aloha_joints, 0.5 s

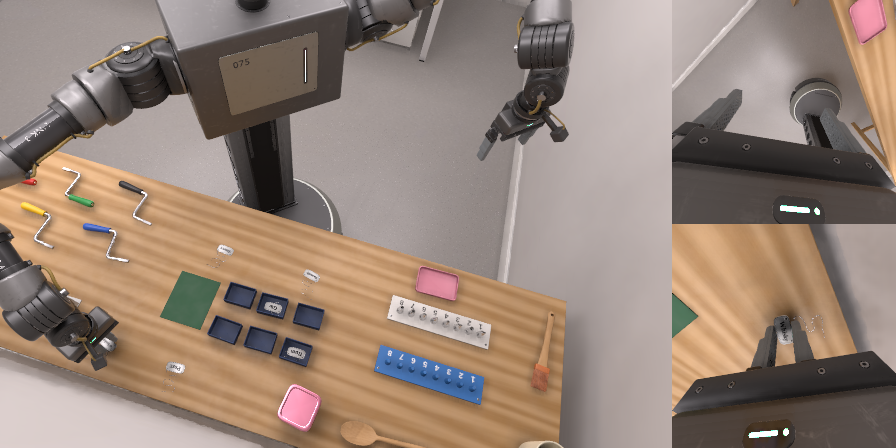R joints 94 70 -123 91 -61 1 -97, 430 -562 31, 0 0 -100, 48 -88 0, 22. L joints -29 132 23 113 -63 28 139, 442 452 292, 0 0 -100, 0 -100 0, 110. Torso joints 768. Base. Camera 818 -209 1100, -38 23 -89, 42 91 6
[-0.501, 2.302, 0.396, 1.975, -1.095, 0.482, 2.424, 1.00, 1.646, 1.213, -2.141, 1.596, -1.071, 0.013, -1.696, 0.20, 0.768, 0.000, 0.000, 0.000]

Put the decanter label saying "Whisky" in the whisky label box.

[-0.505, 2.301, 0.396, 1.976, -1.092, 0.478, 2.425, 1.00, 1.977, 1.267, -2.103, 1.742, -1.419, 0.094, -1.707, 0.15, 0.770, 0.000, 0.000, 0.000]
